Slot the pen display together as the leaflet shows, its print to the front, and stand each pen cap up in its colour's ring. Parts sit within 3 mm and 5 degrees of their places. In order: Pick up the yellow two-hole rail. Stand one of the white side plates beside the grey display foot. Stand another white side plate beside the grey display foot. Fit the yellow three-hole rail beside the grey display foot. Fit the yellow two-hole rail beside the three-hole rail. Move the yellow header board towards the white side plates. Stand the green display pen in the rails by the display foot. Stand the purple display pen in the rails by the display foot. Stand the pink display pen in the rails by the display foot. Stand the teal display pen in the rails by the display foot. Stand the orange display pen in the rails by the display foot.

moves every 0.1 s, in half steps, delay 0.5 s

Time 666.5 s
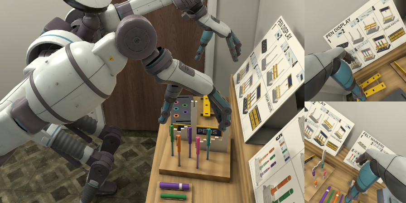C534 R518614395500600500599500486119t521486652i530630654m506630655e394615381 L553629514500600500401500513119t522514652i530370654m506370654e530593633

hold
R500496500 L500496500e503508501
R500488500e498486501 L500488500e506518495
R498476501e494474501 L498476501e506518490
R498466501e492460502 L497466499e506512488
R498456501e490448503 L500456500e503504488
R498452501e488440503 L500452500e502498486
R500454500e488440503 L500454500e501488488
R500456500e488444503 L499458498501500497500e499484489
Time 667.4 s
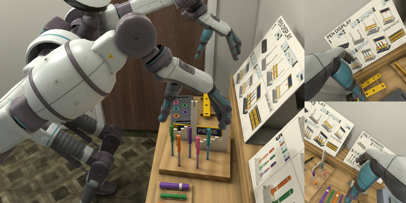C534 R518611395500600500599500486119t521486652i530630654m506630655e394611381 L553626515500600500401500513119t522514652i530370654m506370654e531596632

R500462500e490452503 L500464500e498484492
R499462498499500498500e490452503 L500462500500500500500e497482495
R500456500e490446503 L500456500e497478493
R500452500e491442504 L500454500e497476490
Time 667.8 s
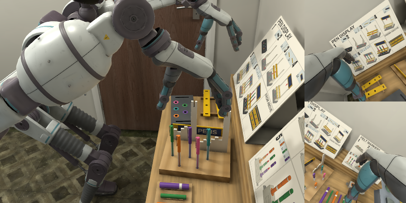C534 R518600395500600500599500486119t521486652i530630654m506630655e392598382 L553616515500600500401500513119t522514652i530370654m506370654e531595629

R500462500e493450503 L500460500e497478493
R500464500e493452503 L500464500e497478493
R502462499e493452503 L499462498e497476493
R500462500e495452503 L499462498e497478493
